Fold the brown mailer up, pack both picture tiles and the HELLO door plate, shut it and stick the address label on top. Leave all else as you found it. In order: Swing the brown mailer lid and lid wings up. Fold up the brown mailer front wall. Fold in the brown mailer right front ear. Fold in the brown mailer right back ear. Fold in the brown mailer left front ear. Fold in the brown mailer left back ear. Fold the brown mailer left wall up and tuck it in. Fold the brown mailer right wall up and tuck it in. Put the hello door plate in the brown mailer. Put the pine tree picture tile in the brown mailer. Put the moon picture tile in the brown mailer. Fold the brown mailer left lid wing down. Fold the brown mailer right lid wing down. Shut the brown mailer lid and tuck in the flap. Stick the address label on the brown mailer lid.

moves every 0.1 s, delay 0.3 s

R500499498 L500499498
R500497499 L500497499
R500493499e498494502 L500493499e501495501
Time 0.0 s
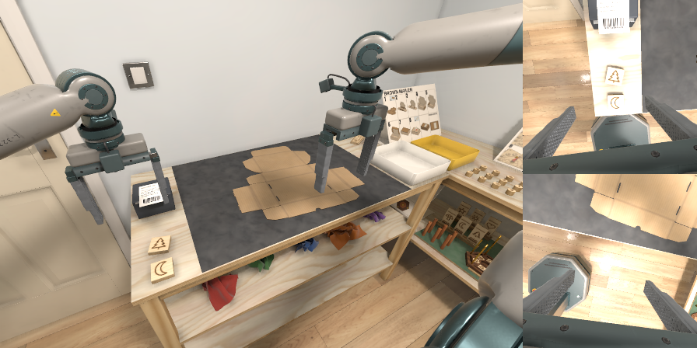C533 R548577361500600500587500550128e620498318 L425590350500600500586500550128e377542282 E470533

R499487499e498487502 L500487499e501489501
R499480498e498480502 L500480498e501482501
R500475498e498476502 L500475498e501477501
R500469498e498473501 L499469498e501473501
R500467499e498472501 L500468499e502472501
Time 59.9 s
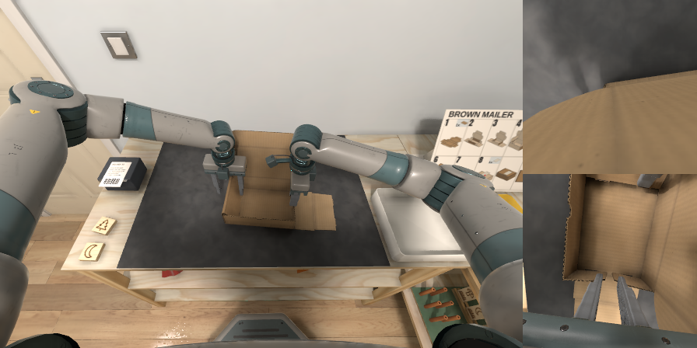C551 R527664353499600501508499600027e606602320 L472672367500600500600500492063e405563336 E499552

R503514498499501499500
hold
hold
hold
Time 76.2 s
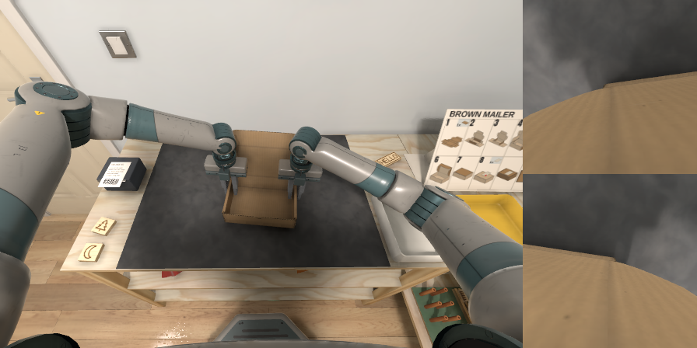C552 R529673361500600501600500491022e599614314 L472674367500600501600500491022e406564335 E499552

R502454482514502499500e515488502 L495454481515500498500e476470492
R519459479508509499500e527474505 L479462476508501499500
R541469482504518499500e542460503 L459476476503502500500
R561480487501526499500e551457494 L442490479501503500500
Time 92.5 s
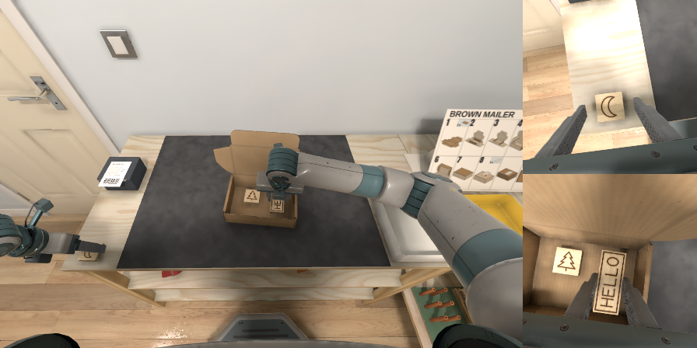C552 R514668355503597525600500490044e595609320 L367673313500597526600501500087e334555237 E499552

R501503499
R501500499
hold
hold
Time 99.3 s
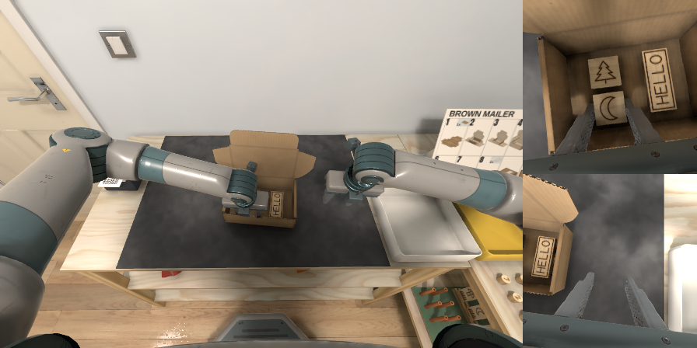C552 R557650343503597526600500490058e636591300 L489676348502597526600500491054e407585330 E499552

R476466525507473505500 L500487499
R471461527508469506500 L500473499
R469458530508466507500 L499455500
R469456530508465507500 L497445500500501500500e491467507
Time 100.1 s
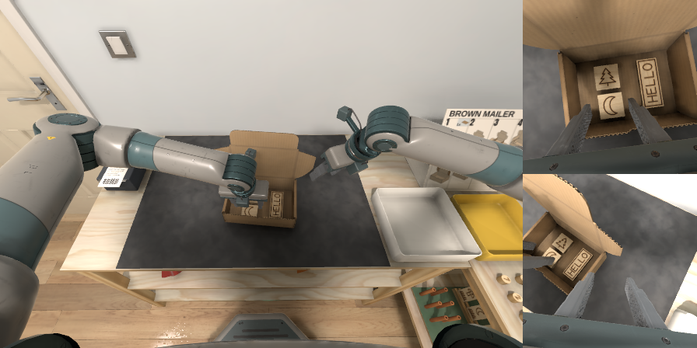C552 R543631357476592532589508544058e637582304 L489661348503596526600500490068e405578332 E499552

R468456527509465507500 L433493509501531499500
R469456526509465507500 L433496510501532498500e430475454
R471458525508467507500 L439493514501533498500e442472457
R473459523508468507500 L446490519501533498500e456469464
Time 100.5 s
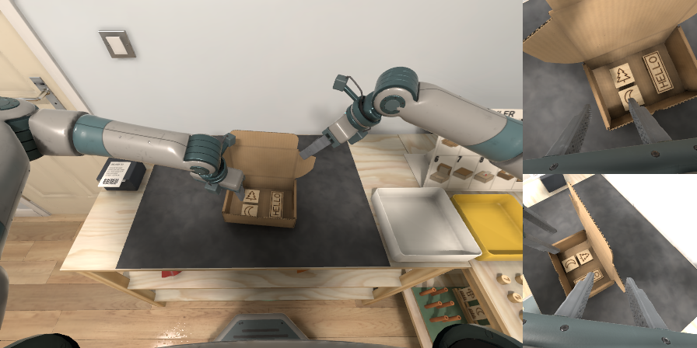C552 R533616367455586526563509577058e636576308 L472651350511596525593499464068e387565326 E499552

R477464520507472506500e481496518 L460483528501533499500e476470479
R481470517506476505500e474492523 L473476537502532499500
R488480511505484503500 L489469546502531499500
R494489506 L501465551502529499500
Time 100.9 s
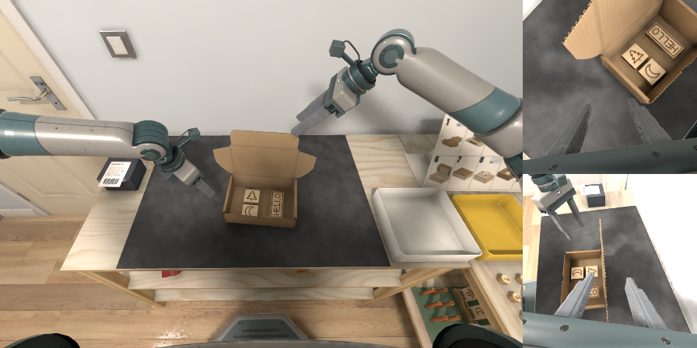C552 R523601376441579512526504597058e629572317 L452649356522596519571497430068e365556311 E499552

R498496501501497501500 L510462554501528499500
R501498499 L514461555501527499500
L515461555502527499500
L514462555502527499500e548495535
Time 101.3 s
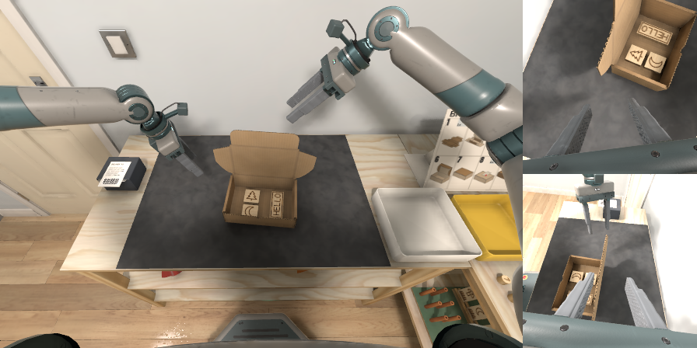C552 R519595380436577505507500600058e622570322 L447638372530595511541498409068e365548310 E499552

L512465550502525499500
L511469543502521499500
L508479529502514499500
L504489514
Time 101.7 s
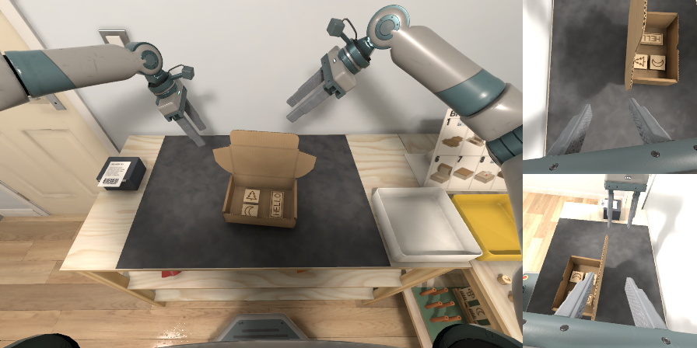C552 R519594380436576504507500600058e622569323 L452624392533594501509498400068e378545321 E499552

L500497503501502500500
hold
hold
L500499499
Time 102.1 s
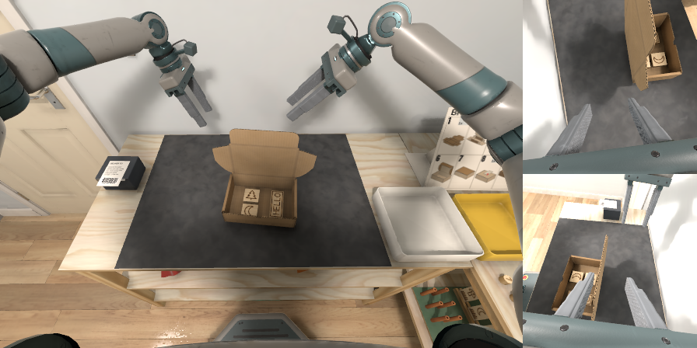C552 R518593380436576504507500600058e621569322 L454617402535594497492499400068e390544329 E499552

B495500500
B482499499
B466497497
B455496496
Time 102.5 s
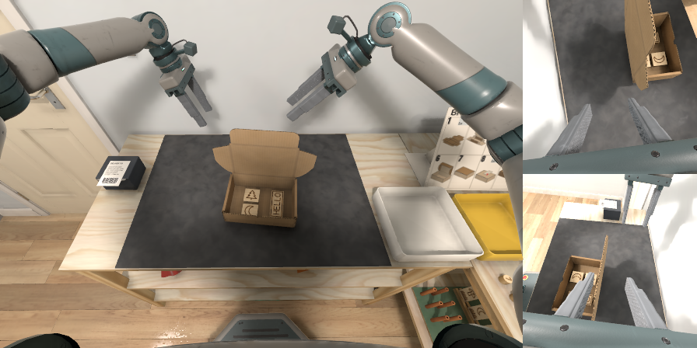C552 R519593380436576504507500600058e622569323 L454617402535594497492500400068e390544329 E499552

B453496496
B460497497
B475498498
hold
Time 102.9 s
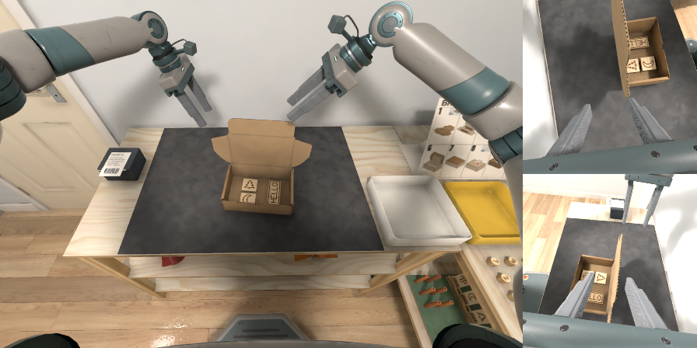C552 R519593379436576504507500600058e622569324 L454616401535594497493500400068e389544330 E499552

hold
hold
hold
hold
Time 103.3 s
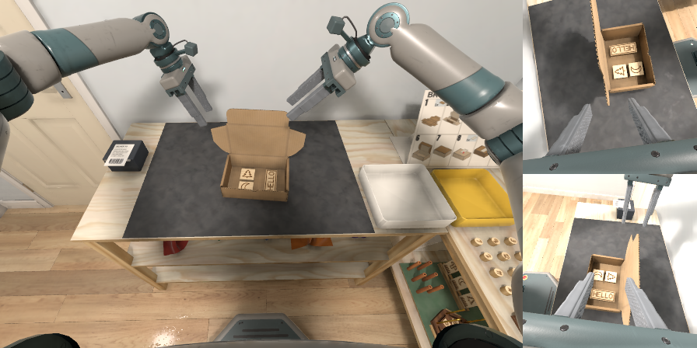C551 R518593382436576505507500600058e621570325 L454617404534594497493500400068e391545331 E499552

hold
hold
hold
hold
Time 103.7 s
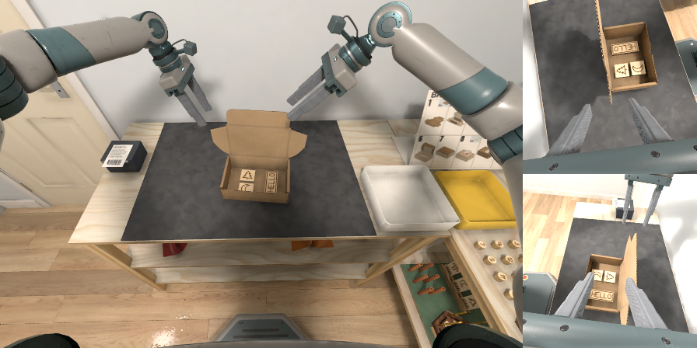C552 R519593379436576504507500600058e622569323 L454616402535594497493500400068e390544329 E499552

hold
hold
hold
R500505509
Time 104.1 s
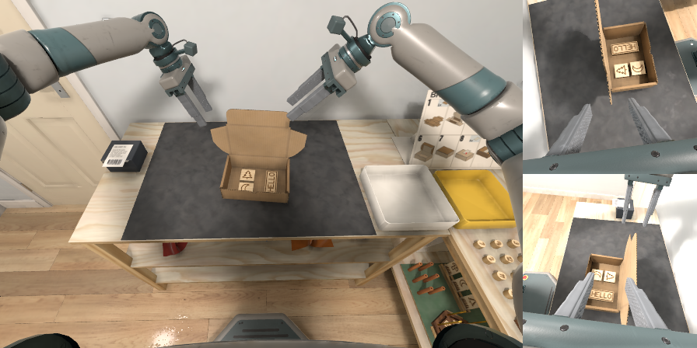C552 R519593380436576504507501600058e621569322 L454617402535594497493500400068e390544329 E499552

R499512521
R499519533
R498520538
R499518535
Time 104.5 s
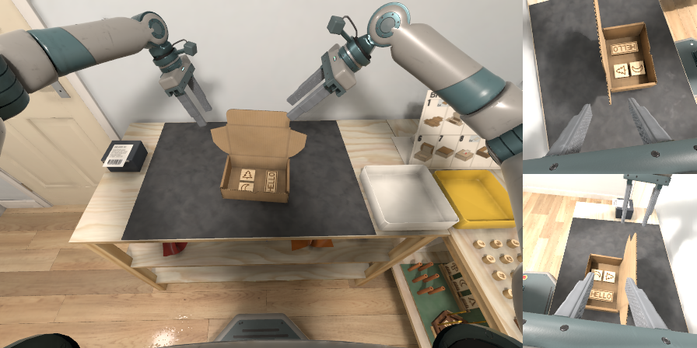C552 R519594382436576504507500600058e621569323 L454616402535594497493500400068e390544329 E499552

R499514527501501499500 L500499498
R500508515
hold
hold
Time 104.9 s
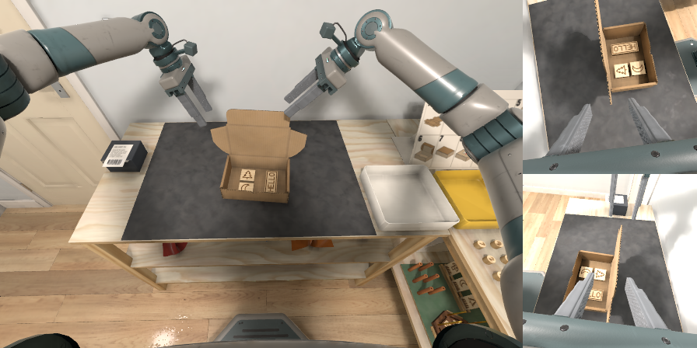C552 R518601394435576503507501600058e614572327 L454617402535594497493500400068e390544329 E499552

hold
hold
hold
hold
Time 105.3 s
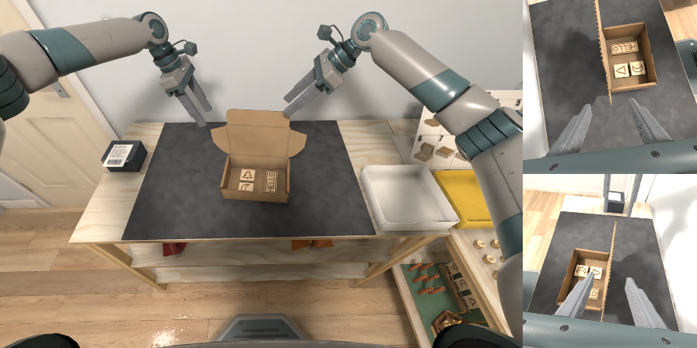C552 R518603397436577505507500600058e611572328 L454617402535594497493500400068e390544329 E499552

R500498499
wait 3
R494507498500500500482 L505510497501501500472
R488516497500500501500 L510521496502502500500
R483523497 L513530496
R481524499 L513531497501502500500
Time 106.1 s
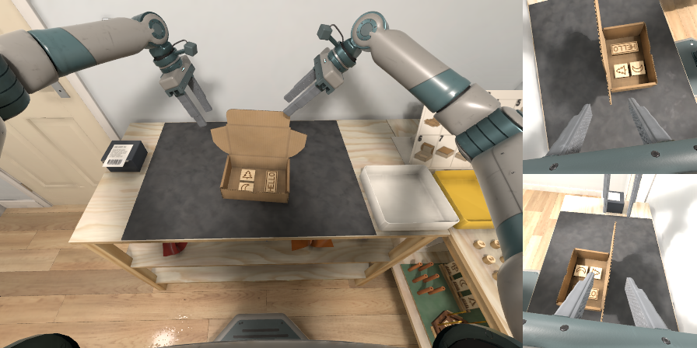C552 R518603397436577505507500600058e611572328 L454617402535594497493500400068e390544329 E499552

R482522500 L512529497
R483518500 L510525498e512513505
R489512499 L506516498e510507505
Le507503503
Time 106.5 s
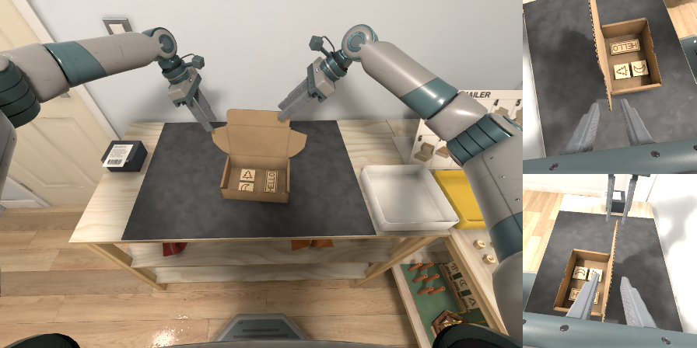C552 R513609397436576505507500600040e609576329 L458626401534594498490501400040e392549330 E499552

R499501498
hold
hold
hold
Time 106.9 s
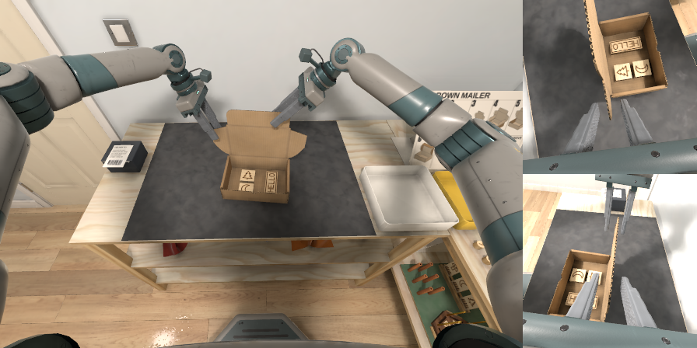C552 R509615397436576504507500600040e606580329 L461633401534594498490501401040e394553331 E499552

hold
hold
L501499498
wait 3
R500499499500500500460 L500499499500500500460
hold
